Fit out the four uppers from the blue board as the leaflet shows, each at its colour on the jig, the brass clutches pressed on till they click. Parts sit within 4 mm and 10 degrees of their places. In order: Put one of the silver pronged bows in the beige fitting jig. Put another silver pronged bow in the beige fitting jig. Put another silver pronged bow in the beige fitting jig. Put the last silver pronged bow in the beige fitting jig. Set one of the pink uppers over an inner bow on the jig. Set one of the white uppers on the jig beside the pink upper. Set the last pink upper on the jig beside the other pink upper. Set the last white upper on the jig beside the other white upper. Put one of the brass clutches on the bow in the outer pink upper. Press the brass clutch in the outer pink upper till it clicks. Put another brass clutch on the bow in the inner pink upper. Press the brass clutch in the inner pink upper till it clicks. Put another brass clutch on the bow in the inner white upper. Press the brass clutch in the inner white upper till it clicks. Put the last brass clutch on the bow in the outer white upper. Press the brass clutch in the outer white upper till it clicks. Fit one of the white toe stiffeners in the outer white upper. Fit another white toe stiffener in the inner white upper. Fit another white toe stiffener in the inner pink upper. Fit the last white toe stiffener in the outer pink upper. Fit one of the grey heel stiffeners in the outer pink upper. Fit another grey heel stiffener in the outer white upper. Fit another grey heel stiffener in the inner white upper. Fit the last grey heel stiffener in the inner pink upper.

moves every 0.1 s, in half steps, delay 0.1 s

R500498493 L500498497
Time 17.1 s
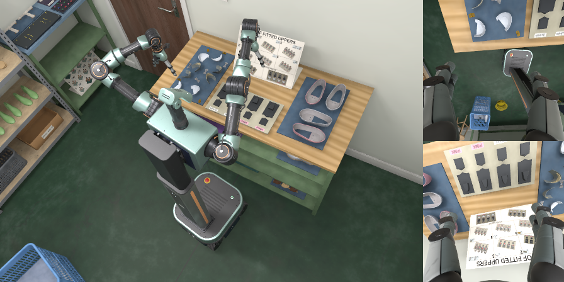C560 R508849568500600500422500563126t500425646i512574647m488574647e487813494 L384852572500600500578500437126t500575645i512426647m488426647e315806534

R500496493e501500502 L500494497
R501488494e501492502 L499486496e501488502
R501478494e501482502 L499476496e501480502
R498466494e501470502 L499466496e501468502
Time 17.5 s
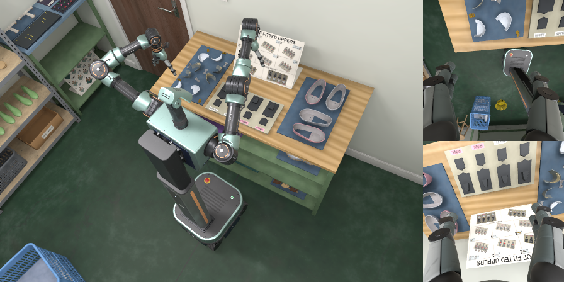C560 R508847568500600500422500563126t500425646i512574647m488574647e487812494 L384850572500600500578500437126t500575645i512426647m488426647e315804534

R498458494e502468503 L500458497e503456500
R498448494e504470505 L500448497e504444495
R501444494e505472506 L500442497e506438491
R501446494e502466503 L501446494e505442494
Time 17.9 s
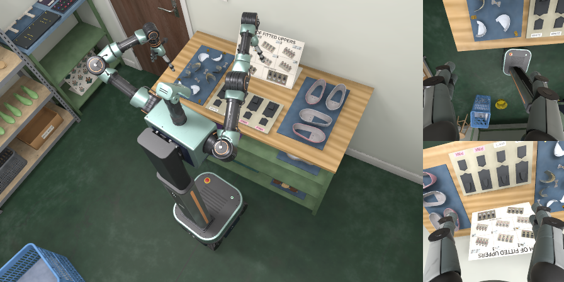C560 R508838568500600500422500563126t500425646i512574647m488574647e487805495 L384841572500600500578500437126t500575645i512426647m488426647e316796534

R501450494e501458502 L501448494e503446498
R499454496e500456500 L499454496e501454502
R499454496e500454500 L499452498e501454502
R499450496e500454500 L500450497e503452500
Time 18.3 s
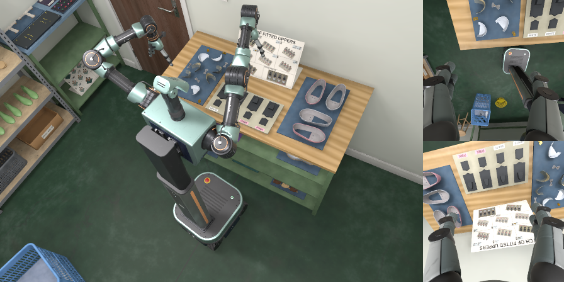C560 R508827568500600500422500563126t500425646i512574647m488574647e488797495 L384830572500600500578500437126t500575645i512426647m488426647e316784533

R501450494e500454500 L499450496e502450499
R500452493e500454500 L499452496e501454502
R500452493e500456500 L499452496e503452500
R499454496e500456500 L500454497e503452500
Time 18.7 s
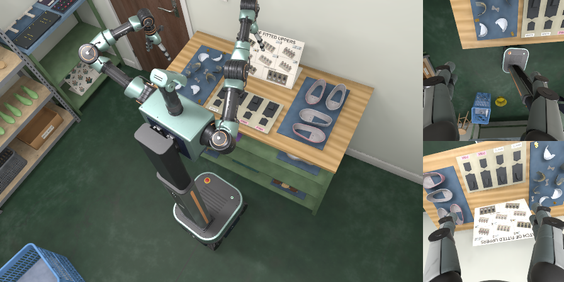C560 R508817568500600500422500563126t500425646i512574647m488574647e488787495 L384820572500600500578500437126t500575645i512426647m488426647e316774533

R499454496e500456500 L500454497e503452500
R501452494e500454500 L500452497e501452502
R501452494e500454500 L501450494e502452499
R500454493e500456500 L501452494e502452499
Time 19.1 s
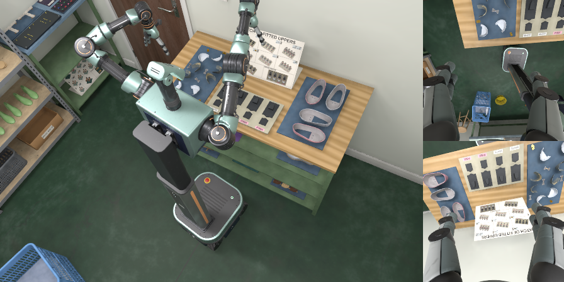C560 R508807568500600500422500563126t500425646i512574647m488574647e487777495 L384810572500600500578500437126t500575645i512426647m488426647e316764533

R500454493e500454500 L499452496e501454502
R500458493e499450498 L499458496e499462506
R499468496e495442494 L499468496e497474512
R498478494e496460495 L499478496e499482508
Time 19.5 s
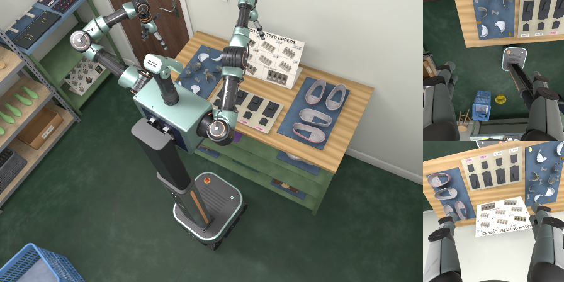C560 R508798568500600500422500563126t500425646i512574647m488574647e487766495 L385801572500600500578500437126t500575645i512426647m488426647e316755533

Re499486498 Le502490503
R500498493 L500496497
hold
hold
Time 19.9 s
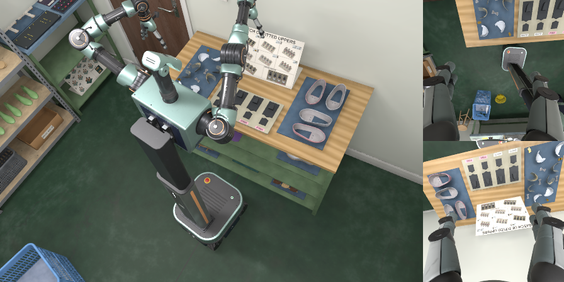C560 R508796568500600500422500563126t500425646i512574647m488574647e487761495 L384800572500600500578500437126t500575645i512426647m488426647e315753535

hold
hold
hold
R499498496
R500500497503498500500e503504500
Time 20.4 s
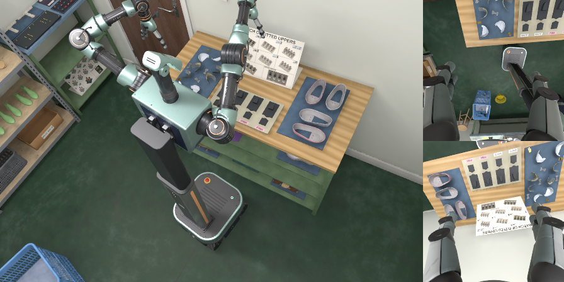C560 R508796568500600500422500563126t500425646i512574647m488574647e487762495 L384800572500600500578500437126t500575645i512426647m488426647e315753534

R501504502504498502500e503502500
R501502502505498504500e504508502
R501506504505498504500e506522505
R502506506507496502500e508524507
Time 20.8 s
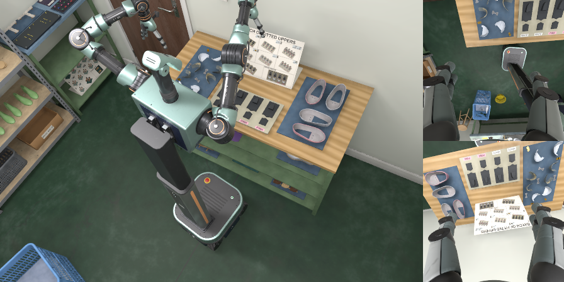C560 R508797570499600502422498562126t500425646i512574647m488574647e488763495 L385800572500600500578500437126t500575645i512426647m488426647e315753534

R503508508507496502500e506528505
R502510509510496503500e510532510
R503510510511496504500e510534507
R503510510511494504500e511536504
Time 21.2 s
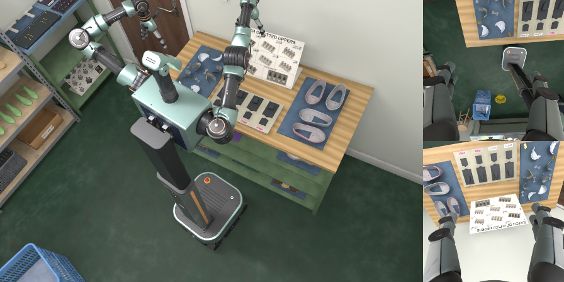C560 R508799573497600507420493560126t500425646i512574647m488574647e489769497 L384800572500600500578500437126t500575645i512426647m488426647e315753534

R506512511514494505500e510538510
R504514512514494505500e511544504
R504516509514494505500
R506514508514494505500
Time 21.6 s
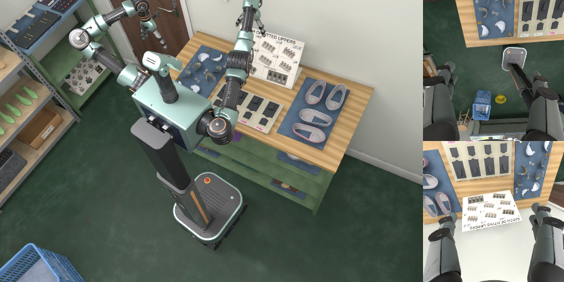C560 R509802577493598516418485555126t500425646i512574647m488574647e492778498 L385800572500600500578500437126t500575645i512426647m488426647e315753534

R506518508516494505500
R506518505516496505500
R508522501516496505500
R510524497516500505500
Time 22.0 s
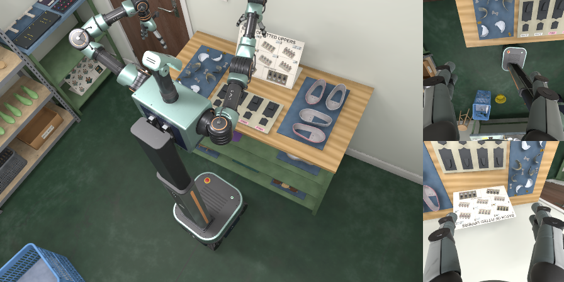C560 R510806580489596526417476550126t500425646i512574647m488574647e494789499 L384800572500600500578500437126t500575645i512426647m488426647e315753534

R512530493515504504500
R517540490514510505500
R524550482511516504500
R530564473509524506500
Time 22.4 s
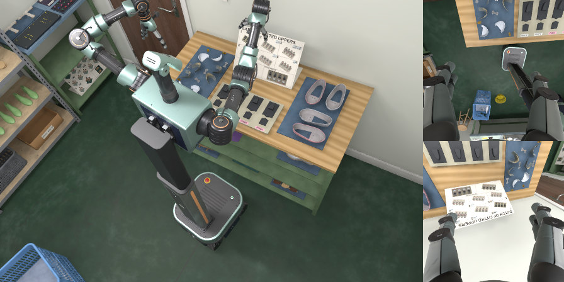C560 R513812580486592537419468549126t500425646i512574647m488574647e495804498 L385800572500600500578500437126t500575645i512426647m488426647e315753534

R534576465505530506500
R538586457503532508500
R540594450500532507500
R541600442499530506500
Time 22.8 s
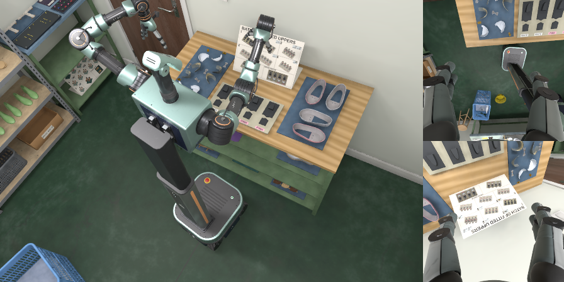C560 R520828574490590544431462562126t500425646i512574647m488574647e494823493 L385800572500600500578500437126t500575645i512426647m488426647e315753534

R538598434497526502500
R535600426497522500500
R529596423498518497500
R525594416498514497500
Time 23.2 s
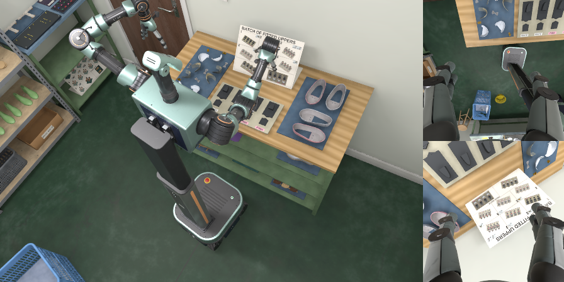C560 R528849561497590544446461575126t500425646i512574647m488574647e492842482 L385800572500600500578500437126t500575645i512426647m488426647e315753534

R518588414496512495500
R513584408495510494500
R509574408495506494500
R503568408495504494500
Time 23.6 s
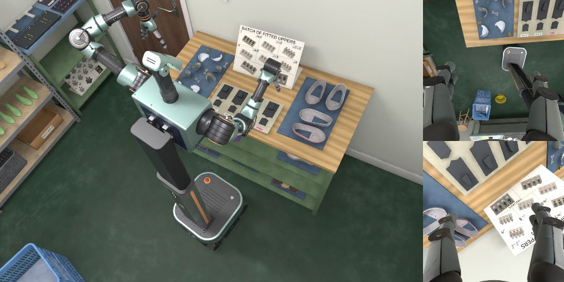C560 R533869543504591542452465581126t500425646i512574647m488574647e487858466 L385800572500600500578500437126t500575645i512426647m488426647e315753534

R497564407494504492500
R493552410493504490500
R490546410493502490500
R485540411494500492500
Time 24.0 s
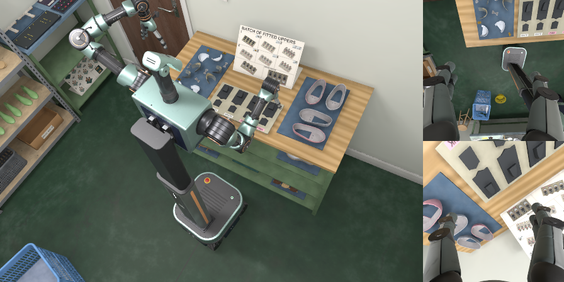C560 R532882524511592538453471583126t500425646i512574647m488574647e482868448 L385800572500600500578500437126t500575645i512426647m488426647e315753535

R482534416494500492500
R480528417494498492500
R479522426494498492500
R478516431494496492500
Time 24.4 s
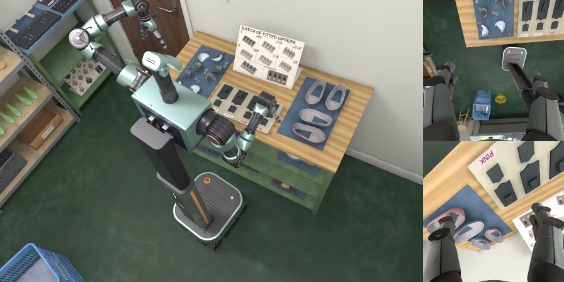C560 R529890506516593534451477584126t500425646i512574647m488574647e476872431 L385800572500600500578500437126t500575645i512426647m488426647e315753534

R477512437495496494500
R477508440495496494500
R478504444496496495500
R479502448496496495500
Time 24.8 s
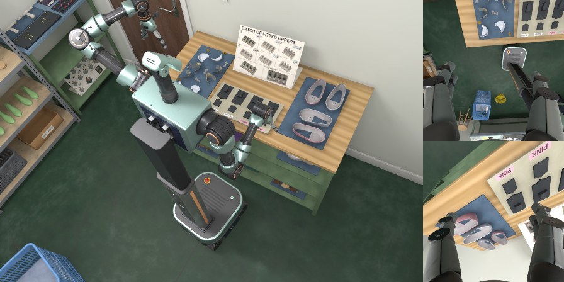C560 R524893493520593531447483583126t500425646i512574647m488574647e470873416 L384800572500600500578500437126t500575645i512426647m488426647e315753534

R479500456496496495500
R481498462496496495500
R483496468498496497500
R484496472498496497500
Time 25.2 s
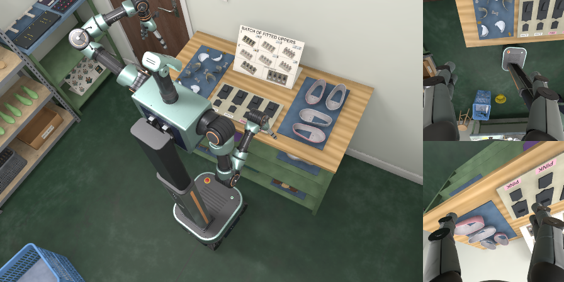C560 R520893483523593530444487582126t500425646i512574647m488574647e466871406 L385800572500600500578500437126t500575645i512426647m488426647e316753534

R488498477499496498500
R490498480
R492498483497498500500
R494498489
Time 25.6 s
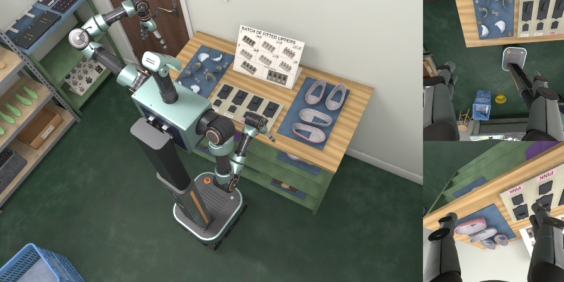C560 R517893479524593529442489581126t500425646i512574647m488574647e465869399 L384800572500600500578500437126t500575645i512426647m488426647e316753534

hold
hold
R500498497
hold
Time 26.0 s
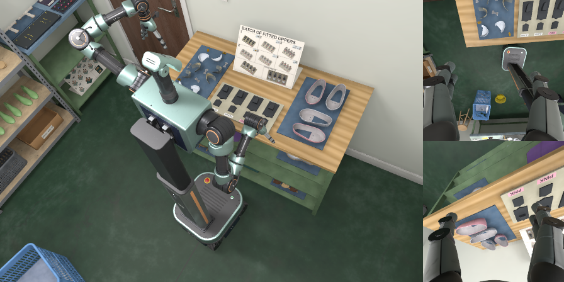C560 R516893478523593528442490581126t500425646i512574647m488574647e464869399 L384800572500600500578500437126t500575645i512426647m488426647e315753534

hold
hold
hold
R499498496
hold
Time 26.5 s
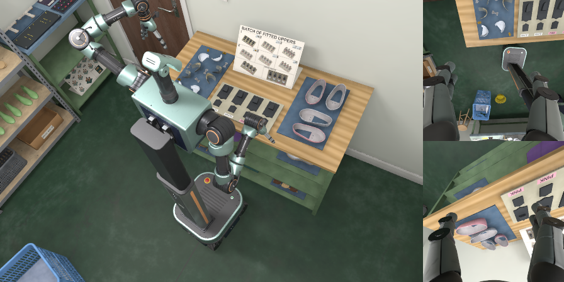C560 R516892477523593528442490581126t500425646i512574647m488574647e464869399 L384800572500600500578500437126t500575645i512426647m488426647e315753534

hold
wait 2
L502500496499500498500
L506504495496498498500
L512510493494498495500
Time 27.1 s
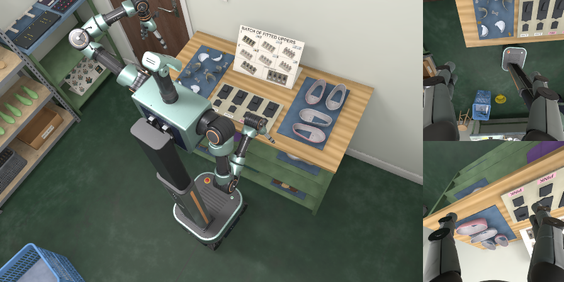C560 R516892477523593528442490581126t500425646i512574647m488574647e464869399 L385800572500600499578499437126t500575645i512426647m488426647e315753535

L518514491488496491500
L524518489484496489500
L529522486482494486500
L534524482478492484500
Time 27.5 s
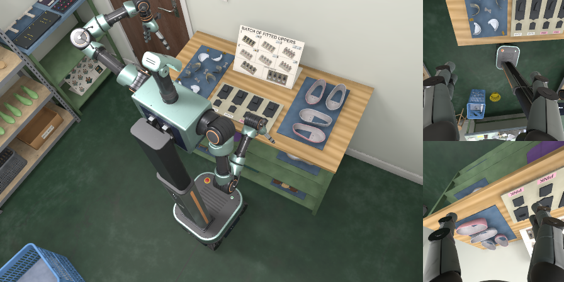C560 R516892477523593528442490581126t500425646i512574647m488574647e464869399 L388803570506599491579490440126t500575645i512426647m488426647e316755538

L538526481474490482500
L543528480470486483500
L546528478466484481500
L549526475462482479500
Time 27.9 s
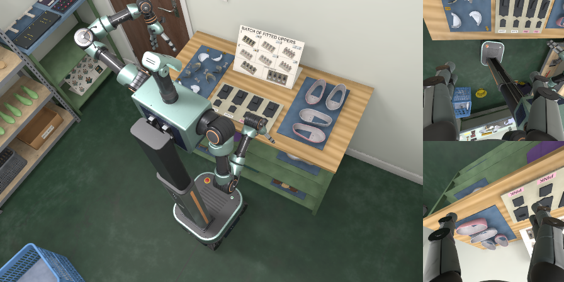C560 R516892477523593528442490581126t500425646i512574647m488574647e464869399 L397809567519595474581470449126t500575645i512426647m488426647e317762544

L551526474457480480500
L554524475452476479500
L553522477447474480500
L553520480443470481500
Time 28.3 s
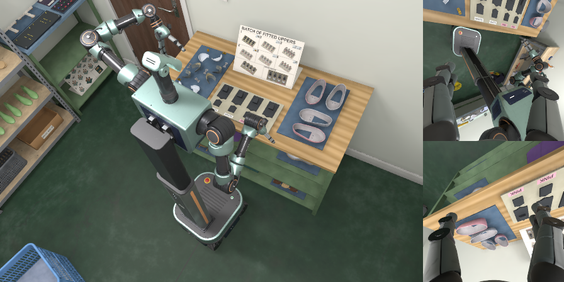C560 R516892477523593528442490581126t500425646i512574647m488574647e464869399 L408814561538578451580446475126t500575645i512426647m488426647e317773550

L552518486437466483500
L550516493434464485500
L544516502430462487500
L540520510424460489500
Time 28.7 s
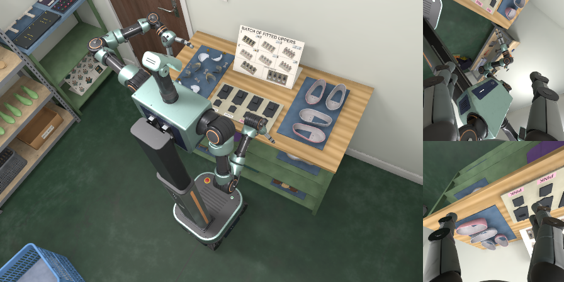C560 R516892477523593528442490581126t500425646i512574647m488574647e464869398 L419818559560545434573435522126t500575645i512426647m488426647e318789554

L534524522418458491500
L525534534415456494500
L514546545412456496500
L504562552406454498500
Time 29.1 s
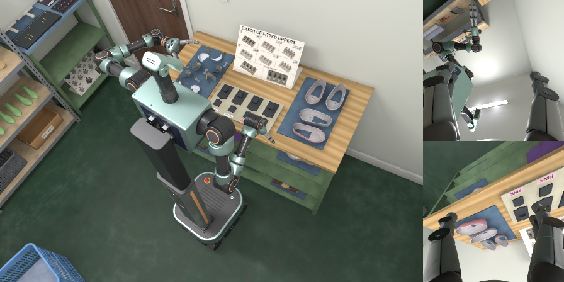C560 R516892477523593528442490581126t500425646i512574647m488574647e464869398 L427822564581502442554460574126t500575645i512426647m488426647e317809551

L493580558402452499500
L480606560396448505500
L471634557394444512500
L471642544407448520500
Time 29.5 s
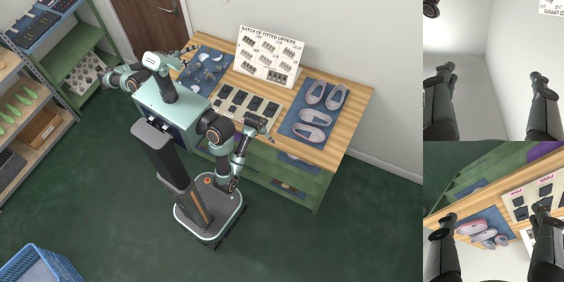C560 R516892477523593528442490581126t500425646i512574647m488574647e464869398 L426839578595474484523525594126t500575645i512426647m488426647e314827537

L479630526426458528500
L493598510451470535500
L503578508469478538500
L506560508480482540500
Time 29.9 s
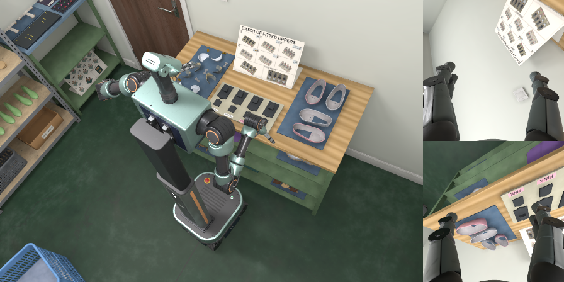C560 R516892477523593528442490581126t500425646i512574647m488574647e464869399 L421866585596495526486572567126t500575645i512426647m488426647e311833525

L504548512486484541500
L500538517488484541500
L495530526490482537500
L487524532491480534500
